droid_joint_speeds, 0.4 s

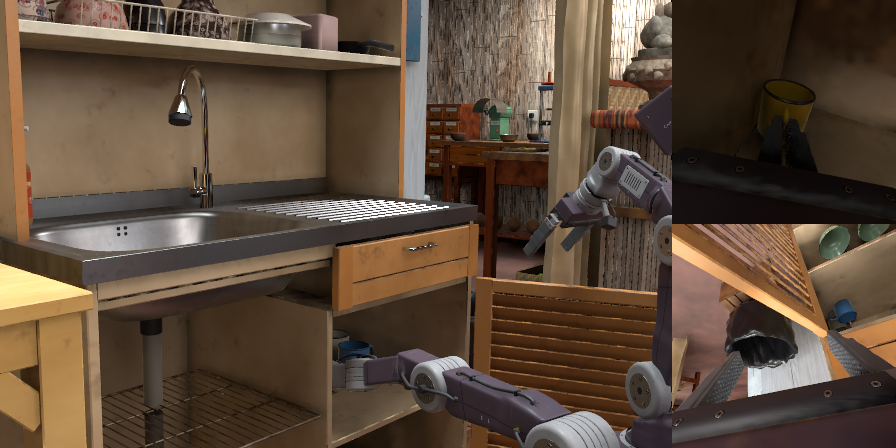R joints 34 -14 84 13 71 -20, 383 -339 371, 64 -18 -74, 25 97 -2, 110. L joints -13 79 31 -102 22 -71, 832 115 60, 95 17 -25, 17 -99 0, 8. Torso joints 49. Camera -413 1211 651, 68 -72 -14, -73 -68 1

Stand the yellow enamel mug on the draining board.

[0.00, 0.00, 0.00, 0.00, 0.00, 0.00, 0.00, 0.00, -0.09, 0.08, 0.02, 0.00, -0.02, 1.00, 0.000]
